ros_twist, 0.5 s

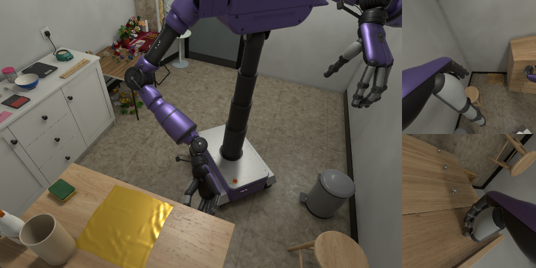R 651 -655 60, 68 -73 -6, 49 51 -71, 21, tips 27 57 218, 38 104 219, 7 106 219, -22 101 213, -49 104 192. L 599 38 565, -7 -23 -97, -98 18 2, 168, tips 26 19 216, 37 -182 218, 7 -183 219, -22 -184 213, -49 -181 180. Camera 1113 -851 1118, -63 31 -72, 41 91 4

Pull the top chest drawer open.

right_twist: {linear: {x: -0.055, y: 0.054, z: 0.000}, angular: {x: 0.00, y: 0.00, z: 0.00}}
right_gripper: {position: 0.006}
right_thumb: {thumb_x: 0.000, thumb_y: 0.000, thumb_z: 0.000}
right_index: {index_x: -0.001, index_y: -0.002, index_z: -0.001}
right_middle: {middle_x: -0.001, middle_y: -0.004, middle_z: -0.002}
right_ring: {ring_x: 0.000, ring_y: -0.003, ring_z: 0.000}
right_little: {little_x: 0.000, little_y: -0.002, little_z: 0.000}
left_twist: {linear: {x: 0.000, y: 0.000, z: 0.000}, angular: {x: 0.00, y: 0.00, z: 0.00}}
left_gripper: {position: 0.168}
left_thumb: {thumb_x: 0.000, thumb_y: 0.000, thumb_z: 0.000}
left_index: {index_x: 0.000, index_y: 0.000, index_z: 0.000}
left_middle: {middle_x: 0.000, middle_y: 0.000, middle_z: 0.000}
left_ring: {ring_x: 0.000, ring_y: 0.000, ring_z: 0.000}
left_little: {little_x: 0.000, little_y: 0.000, little_z: 0.000}
